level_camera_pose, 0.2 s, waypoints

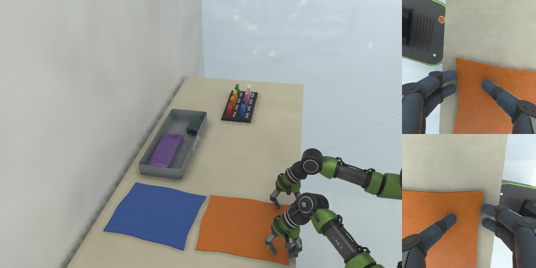R 284 1051 1059, 0 100 0, 99 0 -14, 35, tips 0 -27 146, 12 26 147, -12 26 146. L 235 1050 847, 0 100 0, -98 0 18, 36, tips 0 27 146, 12 -26 147, -12 -25 146. Base. Camera 1080, -2 55 83, 100 4 0
R571763515500600500599500486035t500500500i500500500m500500500 L559763462500600500402500518036t500500500i500500500m500500500 B500500500

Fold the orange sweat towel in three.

R571765515500600500599500486036i500501500 L559765462500600500402500518036t500501500i500499500
